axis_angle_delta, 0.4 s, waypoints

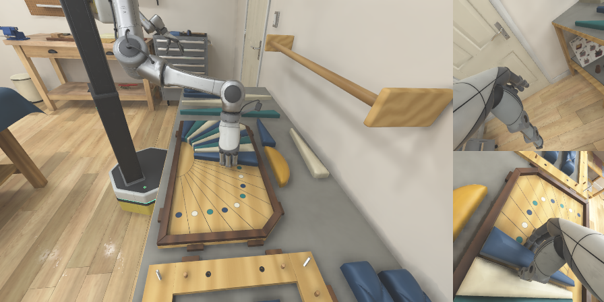R 176 -816 859, 26 28 -92, -62 -69 -39, 40, tips 14 21 134, 25 76 136, 7 76 136, -11 77 131. L 481 397 974, 0 0 -100, -91 42 0, 104, tips 9 10 133, 25 -112 135, 6 -113 135, -11 -113 131. Base. Camera -171 -1232 1296, 48 63 -61, 82 -58 5

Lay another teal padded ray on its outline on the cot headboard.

right position: 0.1 0.0 0.3; rotation: 0.60 -0.45 -0.66 1.5; gripper: 5.0; thumb: -0.1 -0.3 0.0; index: 0.0 0.8 -0.1; middle: 0.0 0.8 -0.1; ring: 0.0 0.6 0.0
left position: 0.0 0.0 0.0; rotation: -0.96 0.30 -0.02 0.1
base: 0.0 0.0 0.0
